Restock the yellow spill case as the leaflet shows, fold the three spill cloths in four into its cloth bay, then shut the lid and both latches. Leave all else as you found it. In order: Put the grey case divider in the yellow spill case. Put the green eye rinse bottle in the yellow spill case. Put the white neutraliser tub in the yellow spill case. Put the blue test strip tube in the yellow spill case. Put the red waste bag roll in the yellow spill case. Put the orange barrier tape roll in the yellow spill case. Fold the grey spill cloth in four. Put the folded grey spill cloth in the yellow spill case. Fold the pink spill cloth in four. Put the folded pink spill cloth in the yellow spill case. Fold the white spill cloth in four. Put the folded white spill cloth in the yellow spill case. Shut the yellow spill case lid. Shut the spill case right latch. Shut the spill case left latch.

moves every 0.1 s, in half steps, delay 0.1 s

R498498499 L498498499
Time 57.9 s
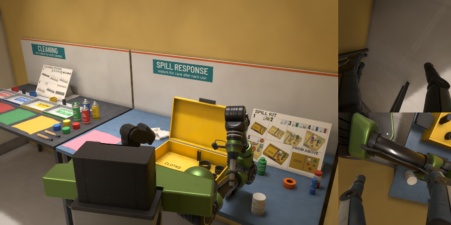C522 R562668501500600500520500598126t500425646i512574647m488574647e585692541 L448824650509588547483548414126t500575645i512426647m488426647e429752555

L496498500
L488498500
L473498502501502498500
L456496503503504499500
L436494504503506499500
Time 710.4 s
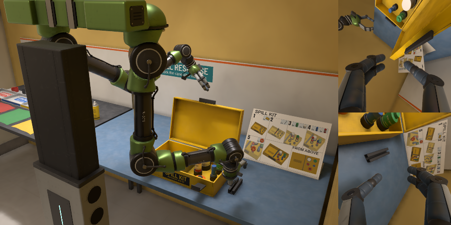C522 R578689533545558568546420538055t500464645i512536647m488535647e475642488 L552620636548573452522543587040t500529645i512472647m488472647e455596599

L511502524529538514500
L511506521529538514500
L508510517531540515500
L508514514531538515500
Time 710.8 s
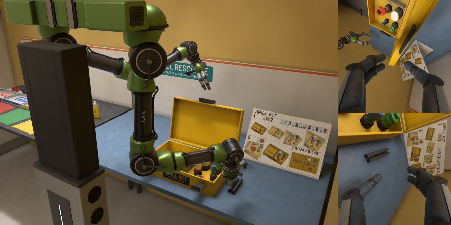C522 R578689533545558568546420538055t500464645i512536647m488535647e475642488 L554621640532583455538532587040t500529645i512472647m488472647e461585600

L505520510526534514500
L503524507521528511500
L500532504
L496534502
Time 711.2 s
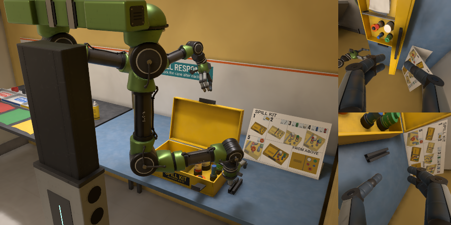C522 R578689533545558568546420538055t500464645i512536647m488535647e475642488 L555624642518591462551524582040t500529645i512472647m488472647e464578600

L497526501
L496514500
hold
hold
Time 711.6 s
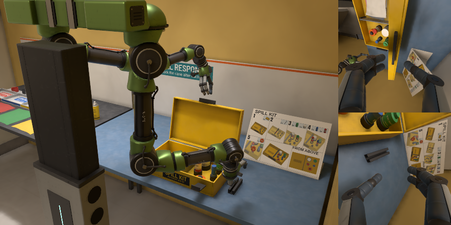C522 R578689533545558568546420538055t500464645i512536647m488535647e475642488 L555629643517592464553523582040t500529645i512472647m488472647e464577600

hold
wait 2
L492498497
hold
hold
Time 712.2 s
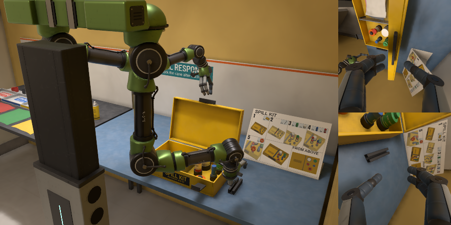C522 R578689533545558568546420538055t500464645i512536647m488535647e475642488 L555629643517592464553523582040t500529645i512472647m488472647e464578600

hold
R497498501 L494498498
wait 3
L495500497t500495500i500505500m500505500
L496506495
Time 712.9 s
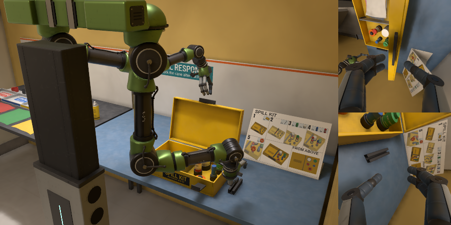C522 R578689533545558568546420538055t500464645i512536647m488535647e475642488 L555629643517592464553523582040t500529645i512472647m488472647e464579600

L498514492i500505500m500505500
L500522488t500497499i500503499
L501530484t500491497i500508498m500507498
L502536482t500497499i500503499m500503499
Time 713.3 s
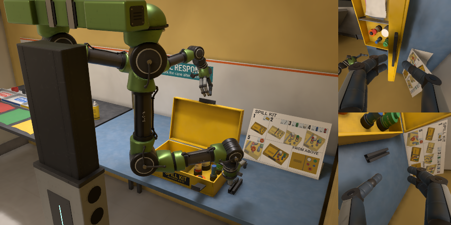C522 R578689533545558568546420538055t500464645i512536647m488535647e475642488 L555631642517592464553523582029t500524645i512477646m488477647e464580599

L502536482t500493498i500506498m500506498
L501534484t500504502i500497501m500497501
L499524487
L496518491
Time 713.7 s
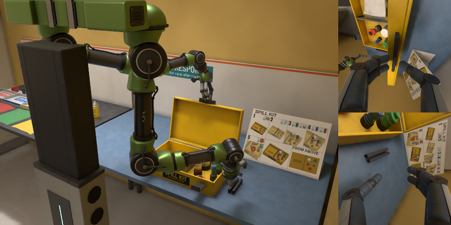C522 R578689533545558568546420538055t500464645i512536647m488535647e475642488 L556637639517592464553523582022t500520644i512481645m488480645e464581598

hold
hold
hold
hold
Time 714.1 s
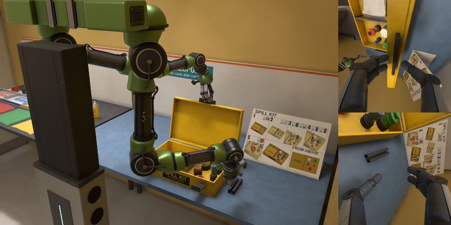C522 R578689533545558568546420538055t500464645i512536647m488535647e475642488 L556639638517592464553523582028t500523645i512478646m488477646e464582597

Lt500496500i500503500m500504500
Lt500495500i500504500
Li500504500m500504500
Lt500495500i500504500m500504500
Lt500495500i500499500m500504500
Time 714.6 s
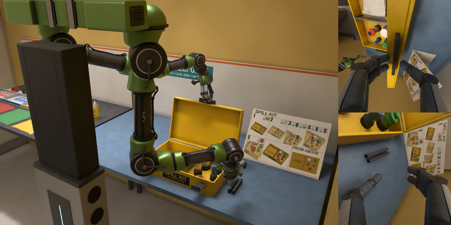C522 R578689533545558568546420538055t500464645i512536647m488535647e475642488 L556639638517592464553523582020t500519645i512481647m488481646e464582597

Lt500495500i500499500m500504500
Lt500495500m500504500
Lt500495500m500504500
Lt500495500m500504500
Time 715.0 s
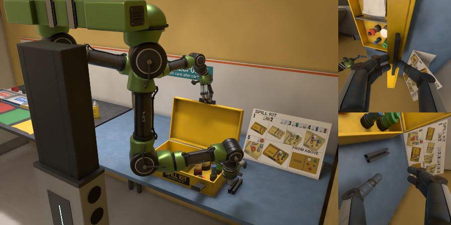C522 R578689533545558568546420538055t500464645i512536647m488535647e475642488 L556639638517592464553523582013t500513645i512480647m488486646e464582597

Lt500495500m500505500
Lt500501500m500505500
Lt500497498i500502499m500502499
Lt500491496i500507498m500506497
Lt500485493i500511496m500509495
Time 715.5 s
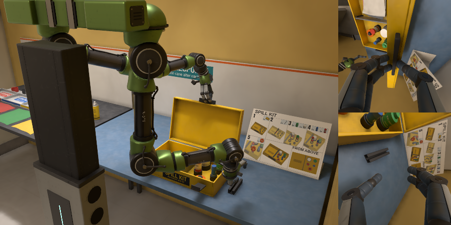C522 R578689533545558568546420538055t500464645i512536647m488535647e475642488 L556639638517592464553523582008t500510645i512480646m488489646e464582597

Lt500484493i500512497m500510496
Lt500485493i500512496
hold
Lt500486493
Li500513496
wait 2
L494496494504500498500
L490494489
L487492483508500495500
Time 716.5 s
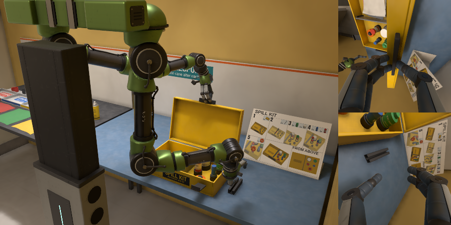C522 R578689533545558568546420538055t500464645i512536647m488535647e475642488 L556639638517592464553522582007t500509645i512480647m488489646e464584597

L482490477509500494500
L475488468513500491500
L472488461514500490500
L468488454517500487500
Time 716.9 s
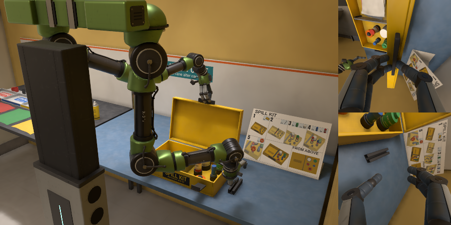C522 R578689533545558568546420538055t500464645i512536647m488535647e475642488 L554638635520593469554517583007t500509645i512480647m488489646e459596592

L462488448519500486500
L460490444521502485500
L459492441521502485500
L459494441523500486500
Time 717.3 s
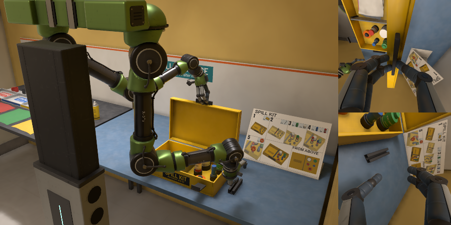C522 R578689533545558568546420538055t500464645i512536647m488535647e475642488 L549637628526594478555504584007t500509645i512480647m488489646e452611583

L458496443521500485500
L458498443521500485500
L460500444521500485500
L460502444523500486500
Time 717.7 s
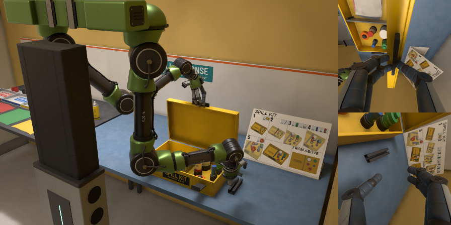C522 R578689533545558568546420538055t500464645i512536647m488535647e475642488 L544636619533594489554490583007t500509645i512480647m488489646e443622575

L460504444523500486500
L458508443521500485500
L460510444522500483500
L460510444522500483500
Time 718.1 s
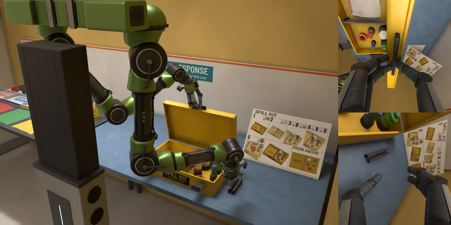C522 R578689533545558568546420538055t500464645i512536647m488535647e475642488 L538638611540591500553476581007t500509645i512480647m488489646e433630566

L460512444524500484500
L459514446523500486500
L459516446523502486500t500487494i500514495
L460518447521502485500
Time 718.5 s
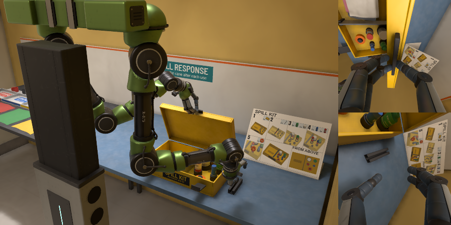C522 R578689533545558568546420538055t500464645i512536647m488535647e475642488 L533640603547587511551462578007t500509645i512480647m488489646e422637559

L460520447522502483500
L460524447522500483500
L461526449524500484500
L461528449523500486500
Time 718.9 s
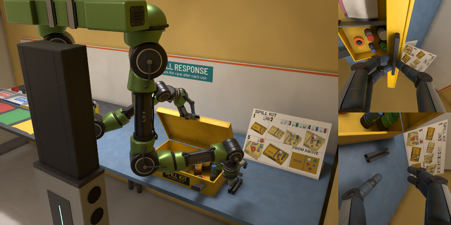C522 R578689533545558568546420538055t500464645i512536647m488535647e475642488 L528644595554581521547450572007t500509645i512480647m488489646e409640553

L463530450523500486500
L463532453521500485500
L463534453520502487500
L465536454517502487500
